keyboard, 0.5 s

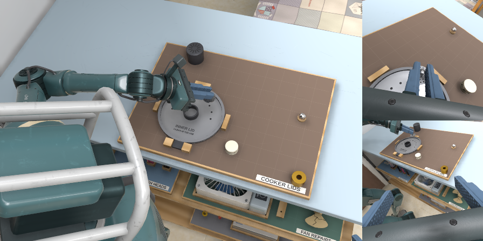R 193 760 156, -28 52 81, 94 -1 34, 110. L -16 899 627, 79 57 22, 27 0 -96, 11. Base. Camera 1013, -9 85 51, 99 10 0

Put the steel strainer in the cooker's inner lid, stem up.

L> a50 f32 s11 e2 x11
